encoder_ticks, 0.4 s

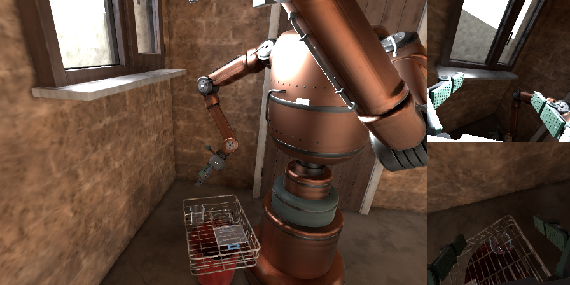R joints 39 61 -119 105 -21 -72 -14, 366 -400 522, 58 -29 -76, -59 -79 -15, 138. L joints 59 39 -7 94 -63 71 -27, 545 33 1299, 1 -100 -8, -99 -2 15, 138. Torso joints 342. Camera 885 554 1182, -50 -78 -38, -85 53 2
2487,2737,692,3244,1806,1233,1894,138,2723,2489,1972,3121,1331,2855,1738,138,342

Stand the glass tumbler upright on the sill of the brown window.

2436,2493,743,3057,1995,1087,1857,138,2720,2489,1972,3121,1331,2854,1737,138,343
